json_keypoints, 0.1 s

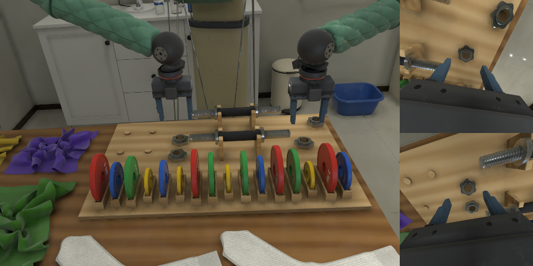R 657 73 107, 0 -1 -100, -27 96 0, 74. L 599 449 104, 0 0 -100, -28 96 0, 69. Camera 1484 444 613, -79 -29 -54, -30 95 -7
{"right": {"points": [657.1, 73.6, 226.9, 669.4, 27.6, 107.1, 643.9, 118.3, 106.7]}, "left": {"points": [599.7, 449.3, 224.1, 586.6, 491.8, 104.1, 611.7, 406.4, 104.1]}}

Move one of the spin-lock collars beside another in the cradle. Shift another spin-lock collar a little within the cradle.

{"right": {"points": [657.0, 77.5, 220.7, 670.4, 32.3, 100.7, 644.1, 122.8, 100.7]}, "left": {"points": [599.6, 449.0, 220.5, 586.6, 491.5, 100.5, 611.7, 406.1, 100.5]}}
